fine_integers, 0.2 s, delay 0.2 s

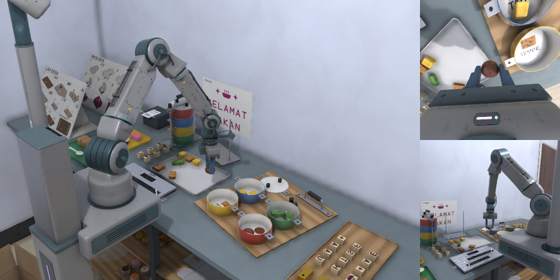R 513 -35 117, 0 0 -100, -51 -86 0, 41. Base. Camera -634 -1107 1091, 64 60 -47, 69 -73 1
51304,-3531,11710,-30272,8288,-50,4058,0,0,0

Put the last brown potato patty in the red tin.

49103,-13439,11681,-30282,8305,-54,4008,-5,0,4
